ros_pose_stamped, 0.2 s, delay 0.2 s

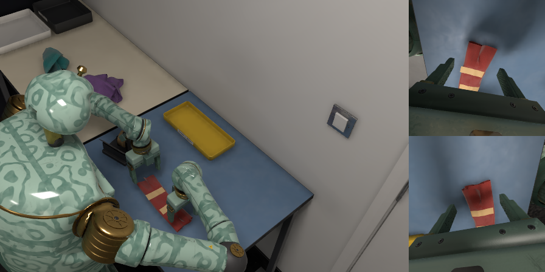R 386 -123 80, 0 8 -100, -100 -5 -1, 90. L 376 79 80, 0 -12 -99, 100 3 0, 90. Base. Camera -96 -734 1282, 46 51 -73, 78 -63 5
right_pose: {position: {x: 0.3857, y: -0.1234, z: 0.0802}, orientation: {x: -0.726, y: 0.687, z: 0.028, w: 0.031}}
right_gripper: {position: 0.0901}
left_pose: {position: {x: 0.3755, y: 0.0789, z: 0.0804}, orientation: {x: 0.694, y: 0.718, z: -0.042, w: 0.043}}
left_gripper: {position: 0.0898}
base: {forward: 0.0000, left: 0.0000, turn_left: 0.000}

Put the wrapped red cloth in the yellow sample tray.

right_pose: {position: {x: 0.3858, y: -0.1240, z: 0.0796}, orientation: {x: -0.726, y: 0.687, z: 0.030, w: 0.031}}
left_pose: {position: {x: 0.3757, y: 0.0918, z: 0.0809}, orientation: {x: 0.694, y: 0.718, z: -0.042, w: 0.040}}
base: {forward: -0.0001, left: -0.0001, turn_left: 0.000}
